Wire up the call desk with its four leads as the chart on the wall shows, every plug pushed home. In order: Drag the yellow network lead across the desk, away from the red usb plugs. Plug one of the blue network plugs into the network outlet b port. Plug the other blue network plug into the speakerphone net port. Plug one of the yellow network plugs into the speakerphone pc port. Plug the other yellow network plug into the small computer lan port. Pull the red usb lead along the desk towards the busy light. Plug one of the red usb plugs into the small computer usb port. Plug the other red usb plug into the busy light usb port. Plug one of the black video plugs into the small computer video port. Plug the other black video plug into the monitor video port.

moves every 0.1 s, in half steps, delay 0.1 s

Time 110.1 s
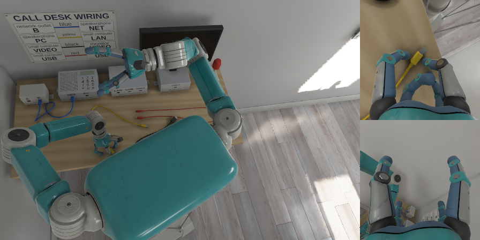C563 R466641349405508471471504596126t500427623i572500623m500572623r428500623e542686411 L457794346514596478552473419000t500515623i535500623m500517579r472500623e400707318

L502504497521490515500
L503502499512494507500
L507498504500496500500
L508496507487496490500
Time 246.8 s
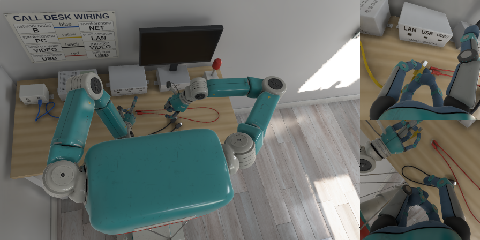C563 R524749378450587495586550510000t500512606i519500624m500485579r481500624e622696381 L476780392496549587550425544063t500593611i505500620m500517579r485500623e447691366

L505496481515524519500e494524499
Rt500504496 L505496483513524520500e492522499
L505496483513524520500e490520498
L505494483515524521500e492518499
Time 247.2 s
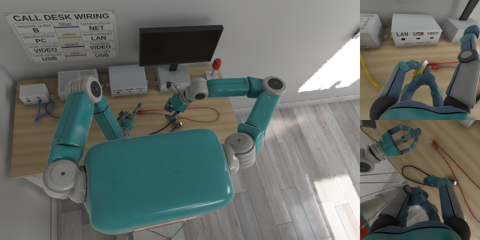C563 R524749378450587494586550510000t500512605i519500624m500485579r481500624e622696381 L478779388506539592567430525063t500593611i505500620m500517579r485500623e446696365

L505496483515524521500e492518499
Rt500503497 L505496485513524520500e492518497
R498498500 L505496485513524520500e490512498
R482510499499500504500t500503498 L507496485515524521500e492512499
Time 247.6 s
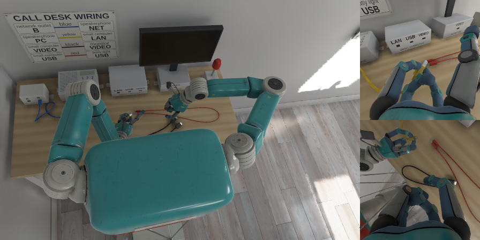C563 R524749378450587494586550510000t500513605i519500624m500485579r481500624e622696381 L479778385518531593580440505063t500593611i505500620m500517579r485500623e444700365

R464524500499500508500 L509496485515524519500e492512499
R453532500498500510500 L509496485513524518500e490510498
R449534500498500512500 L506496487513524520500e488508498
R447534499498500512500 L508494487515526521500e478506498
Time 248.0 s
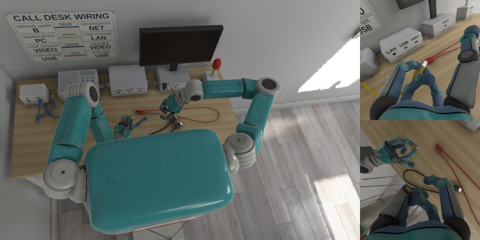C563 R517753379446584494584554510000t500512606i519500624m500485579r481500624e618701383 L481778382531525592587453484063t500593611i505500620m500517579r485500623e442703365

R447534501500500512500 L508494487515526521500e468508497
R445536501500500514500 L506496487513524520500e462508496
R447536499498500512500t500504496 L506496487513524520500e463508494
R454532498498500512500 L508494487513524518500e470502495
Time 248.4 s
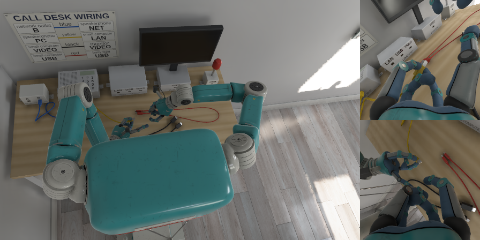C563 R505761379438578493578562509000t500512606i519500624m500485579r481500624e610712384 L483777379544522587588470463063t500593611i505500620m500517579r485500623e436704364

R462524500500500510500 L508494489511520516500e478500496
R478514498 L505496493e484502497
L503496496502504502500e496500499
Rt500503497
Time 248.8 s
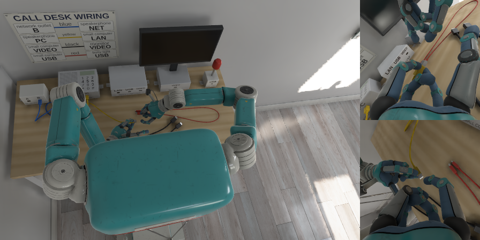C563 R497767379434574492574567509000t500513605i519500624m500485579r481500624e604719384 L484776377553520582585483450063t500593611i505500620m500517579r485500623e431705363

L500498498
hold
hold
R500496500
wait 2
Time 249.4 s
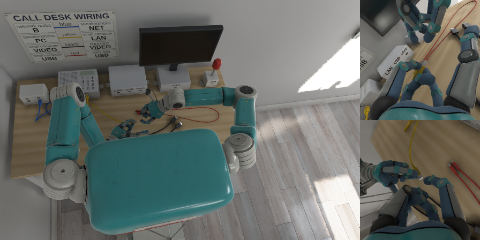C563 R497767379434574492574567508000t500512606i519500624m500485579r481500624e604718384 L484777376554521582584484449063t500593611i505500620m500517579r485500623e431704363

R500498500
hold
hold
R494506497499500504500
R489514496499500506500
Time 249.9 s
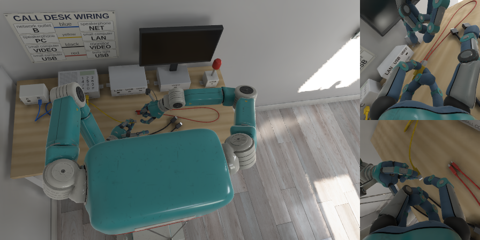C563 R497767380434574492574567508000t500512605i519500624m500485579r481500624e604718384 L484777376554521582584483449063t500593611i505500620m500517579r485500623e431704363

R489518496499500506500
R487518496501502506500
R487518496501502506500
R489516496499500506500
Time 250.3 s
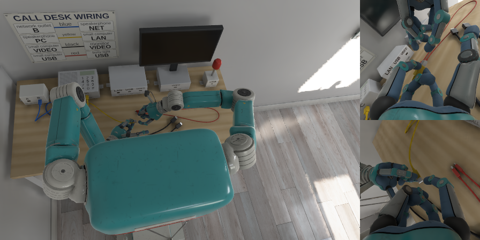C563 R494771379430571492571570508000t500512605i519500624m500485579r481500624e603723383 L484777376554521582584483449063t500593611i505500620m500517579r485500623e431704363

R494508497
R498502498
hold
hold
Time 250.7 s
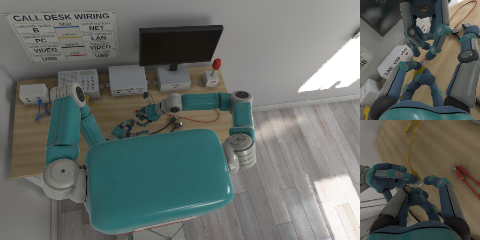C563 R492774379428569492569572508000t500512606i519500624m500484579r481500624e602725382 L484776376554521582584483449063t500593611i505500620m500517579r485500623e431704363

R496500497
R492506497t500504496
R493508495
R492508497
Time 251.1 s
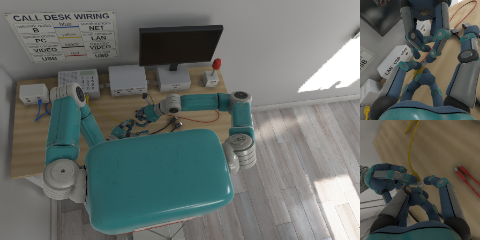C563 R491775378428569492569572508000t500512605i519500624m500485579r481500624e601726381 L484777376554521582584483449063t500593611i505500620m500517579r485500623e431704363

R492508497t500503497
R493506495
R496502497t500503498
R498500498
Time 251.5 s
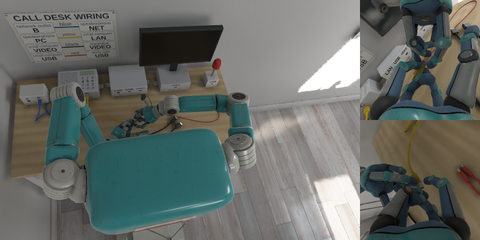C563 R490777378428569492569572508000t500513605i519500624m500485579r481500624e599728381 L484777376554521582584483449063t500593611i505500620m500517579r485500623e431704363

R500498498
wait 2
R500498500
R500500500
hold
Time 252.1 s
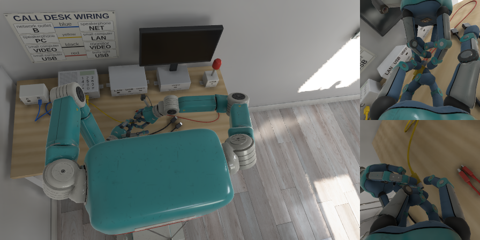C563 R490777378428569492569572508000t500512606i519500624m500485579r481500624e599728381 L484776376554521582584484449063t500593611i505500620m500517579r485500623e431704363

Rt500504496
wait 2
Ri485500496r515500496
Rt500503497i482500493r518500493
Ri482500493r518500493
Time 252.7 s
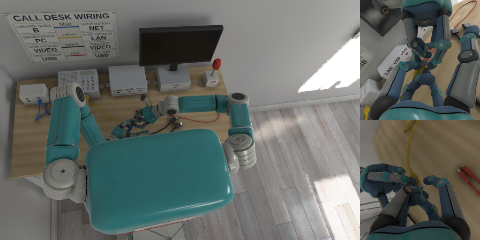C563 R489777378428569492569572508000t500513605i517500623m500485579r483500623e599728381 L484777376554521582584483449063t500593611i505500620m500517579r485500623e431704363

Ri482500490r518500490
Ri481500488r519500488
hold
hold
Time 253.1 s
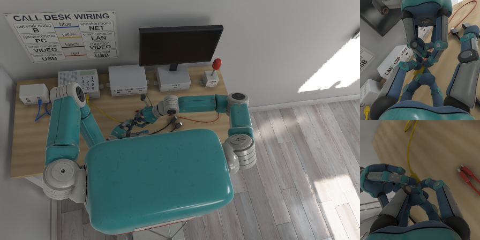C563 R489777378428569492569572507000t500513605i510500622m500485579r490500622e599728381 L484776377554521582584484449063t500593611i505500620m500517579r485500623e431704363

Rr518500489
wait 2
Lt500501499i500500499r504500497
Li511500500r489500500
Lr489500498
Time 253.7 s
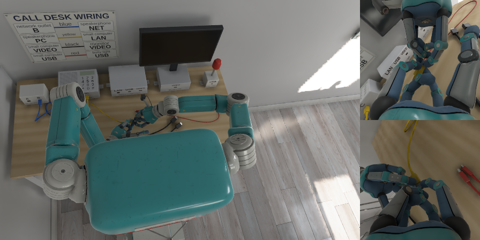C563 R489777378428569492569572507000t500512605i510500622m500485579r490500622e599728381 L484776376554520582584484449063t500593611i505500620m500517579r484500623e431704363

Li511500499r489500498
Li513500502r496500500
Li508500503r502500501
Li504500504r505500502
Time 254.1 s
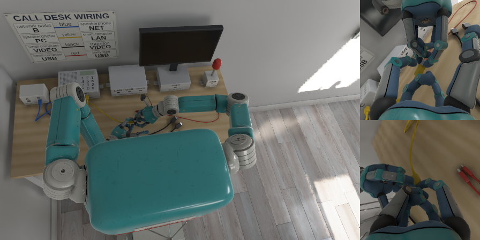C563 R489777378428569492569572508000t500513605i510500621m500485579r490500622e599728381 L484777376554521582584484449064t500594610i518500620m500517579r474500622e431704363

Lr505500501
hold
Lr502500500
Li499500500
hold
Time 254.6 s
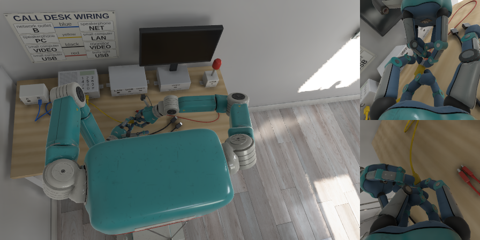C563 R489777378428569492569572508000t500512605i510500621m500485579r490500622e599728381 L484776376554521582584484449064t500594610i520500623m500517579r480500623e431704363

L498496498
L490494488e485506495
L481492479e467510490
L472490471e454512486
L469490466e446516481
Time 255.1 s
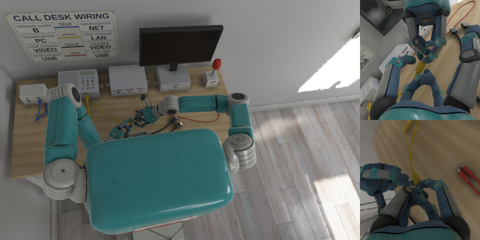C563 R489777378428569492569572508000t500512605i510500621m500485579r490500622e599728381 L482776374553521582584484449064t500594610i520500623m500517579r480500623e428705362

R500498498 L473492469e450514481
L478492476e460510483
L488494486e477506490
hold
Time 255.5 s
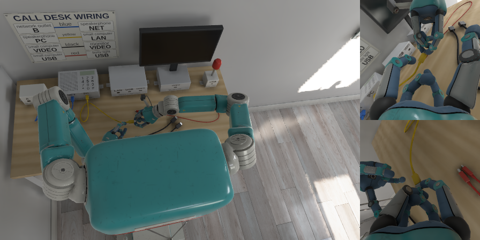C563 R489777378428569492569572508000t500513605i510500621m500485579r490500622e599728381 L476774368553521582585484449064t500594610i520500623m500517579r480500623e417707359

hold
hold
Lt500487508
Lt500463516
Lt500454516
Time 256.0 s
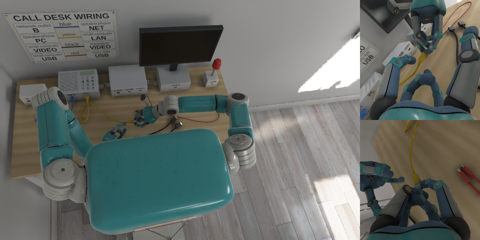C563 R489777378428569492569572508000t500513605i510500621m500484579r490500622e599728381 L476774368553521582584483449058t500588614i520500623m500517579r480500623e416708358

Lt500455509
Lt500452496
Lt500456489
Lt500462486
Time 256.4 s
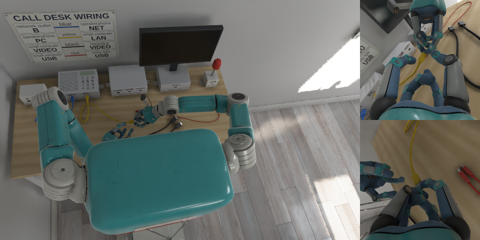C563 R489777378428569492569572508000t500512605i510500621m500485579r490500622e599728381 L476774368553521582584484449000t500529625i520500623m500517579r480500623e416708358

Lt500470485
Lt500475485
Lt500482488
hold
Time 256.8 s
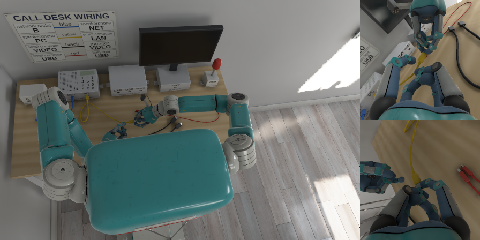C563 R489777378428569492569572508000t500513605i510500621m500485579r490500622e599728381 L476774368553521582584484449000t500493610i520500623m500517579r480500623e416708358

Lt500492493
L500496498498500500500
L500494502488500500500e482482497
L499492506476498500500e465468492
L497490506467498501500e457456489
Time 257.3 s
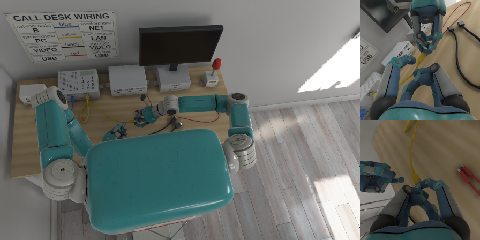C563 R489777378428569492569572508000t500513605i510500621m500485579r490500622e599728381 L476774368553524581584482450000t500491609i520500623m500516579r480500623e415706358

L499488506465500500500e457448489
L499486506466502498500e464446488
L499488506464500498500e466448486
L499488506464500500500e470448485
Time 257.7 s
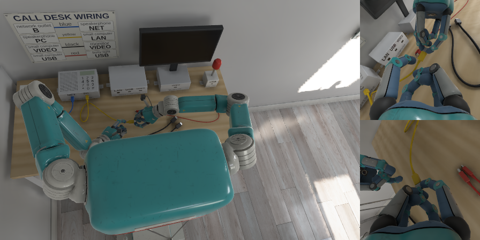C563 R489778378428569492569572508000t500512605i510500621m500485579r490500622e599728381 L475773369553543573585470456000t500490608i520500623m500516580r480500623e406696356

L501488508464500500500e481442491
L501490508464500500500e500438498
L501492508465500500500
L502490511466500498500
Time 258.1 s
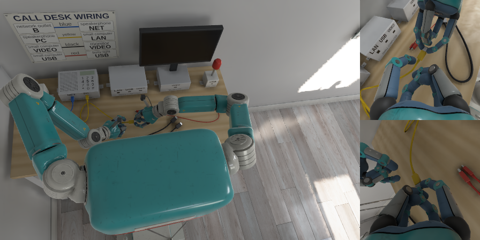C563 R489778378428569492569572507000t500513605i510500621m500485579r490500622e599728381 L475772371553562559585459467000t500488606i520500623m500515580r480500623e402684354

L503492509464500498500
L502492511464500500500
L502494511465500500500
L502494511465500500500t500496496
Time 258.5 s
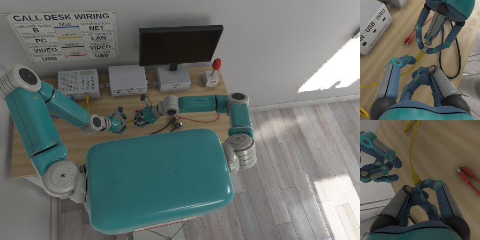C563 R489778378428569492569572508000t500513605i510500621m500485579r490500622e599728381 L476771373553575540585451479000t500488606i520500623m500515580r480500623e405672354

L502494511464500500500
L504494511464500500500
L504496511465500500500
L504496511468500499500t500497497
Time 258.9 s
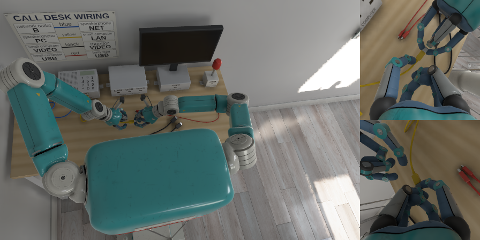C563 R489778378428569492569572508000t500513605i510500621m500484579r490500622e599728381 L476770375553583519585448493000t500488605i520500623m500515580r480500623e410665354

L503496509472500499500
L501496504484500499500
L502496500
Lt500496497
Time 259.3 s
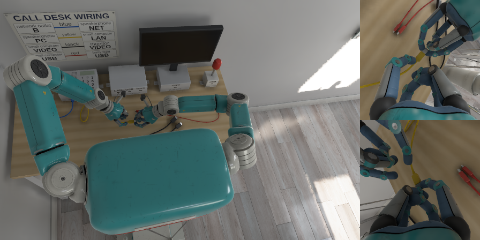C563 R489778378428569492569572507000t500512605i510500621m500485579r490500622e599728381 L476770377553585503585447504000t500488605i520500623m500515580r480500623e414663356

hold
L500500498498502500500
L502508500491502492500
L503516505484500485500t500496496
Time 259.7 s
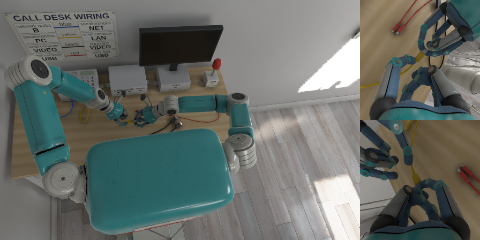C563 R489777378428569492569572508000t500513605i510500621m500485579r490500622e599728381 L477770377554584501584446504000t500488606i520500623m500515580r480500623e414664356

L503524507479500480500
L507524507477500478500
L508520503483500483500
L508516501489500490500t500497497
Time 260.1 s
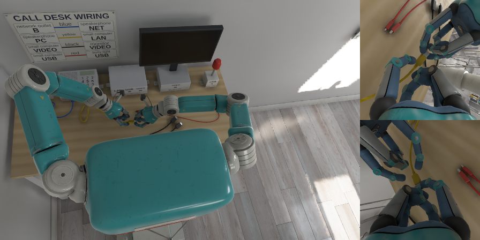C563 R489778378428569492569572507000t500513605i510500621m500484578r490500622e599728381 L478776379565575488576436514000t500487605i520500623m500515580r480500623e409676357

L511514498495500495500
L513510496
hold
L502500498
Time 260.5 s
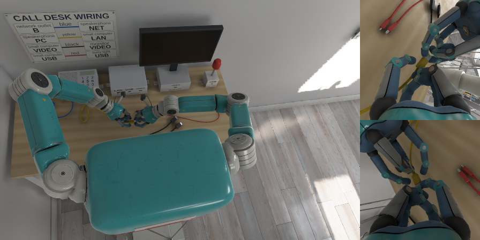C563 R489778378428569492569572508000t500512605i510500621m500485579r490500622e599728381 L480779378567572486574434516000t500488606i520500623m500515579r480500623e409683357

L500498498
hold
Li492500500r509500500
Li483500495r517500495
Li483500494r517500494
Li482500492r518500492
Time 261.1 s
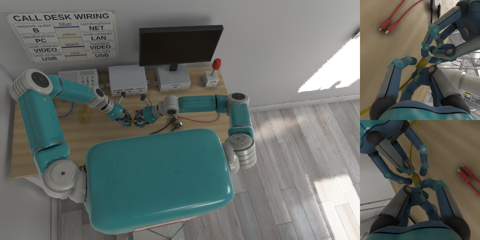C563 R489778378428569492569572508000t500513605i510500621m500485579r490500622e599728381 L480779378567573486574435516000t500488605i514500623m500515580r486500623e409683358

Lt500494491i481500489r519500489
Lt500493489i480500488r520500488
Lt500495495i481500488
Lt500497498
Lt500497499
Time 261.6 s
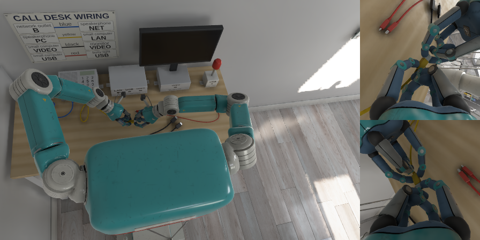C563 R489778378428569492569572507000t500513605i510500621m500485579r490500622e599728381 L480779378567573486574435516000t500487605i511500622m500515579r489500623e409683358

Lt500497498
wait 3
Rt500504496i497500496r503500497
Ri511500499r489500499
Rt500503497
Ri511500499r489500499
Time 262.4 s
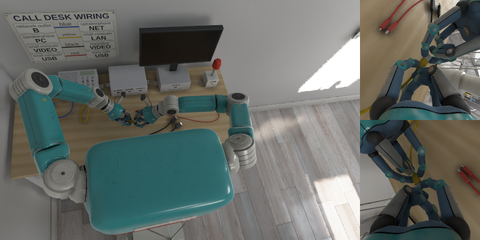C563 R489778378428569492569572507000t500513605i511500620m500485579r488500621e599728381 L480779378567573486574435516000t500488605i511500622m500515579r489500622e409683358

Ri507500501r494500501
Rt500503498i501500502r499500502
Ri498500503r502500502
hold
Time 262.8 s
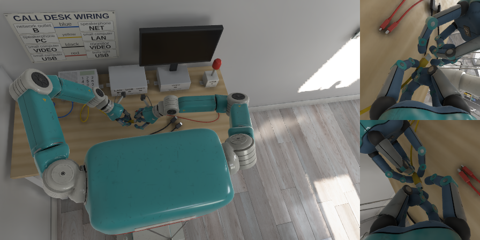C563 R489777378428569492569572508000t500513605i522500621m500485578r478500621e599728381 L480779378567573486574435516000t500487605i511500622m500515579r489500622e409683358

Rr503500501
hold
hold
R518486499i499500500
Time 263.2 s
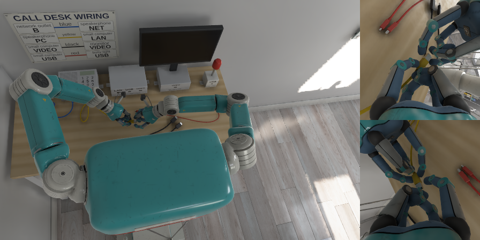C563 R489777378428569492569572508000t500512606i519500623m500485579r481500623e599728381 L480779378567573486574435516000t500487606i511500622m500515579r489500622e409683358

R538474502
R550466504
R552462503500500498500 L500496498500498500500
R561456500501502492500 L496494499501490504500
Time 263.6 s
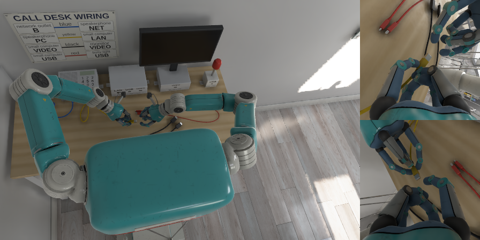C563 R498772379429570492569572507000t500513606i518500623m500485579r482500623e606724380 L480779378567573486574435516000t500488605i511500622m500515579r489500622e409683358

R569452498503504484500 L491490503500480510500
R576448495501506480500 L489488502500474512500
R580444495500506476500 L488488502502470514500
R580444495500506474500e547424496 L487490504502468514500
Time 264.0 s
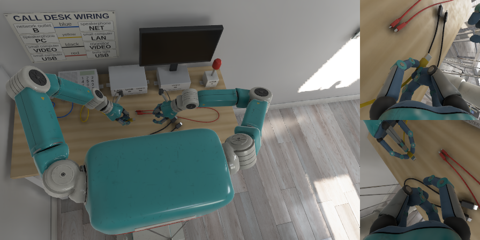C563 R514762378437578495578563506000t500513606i518500623m500485579r482500623e617714380 L478777379564577496575440528000t500487605i511500622m500515579r489500622e409679357

R578446495502506476500e542422491 L488492508500468512500
R566456495501506480500 L488496508500468512500
R547466496500504486500 L490496509500468512500
R525482496499502492500 L492498509500468510500
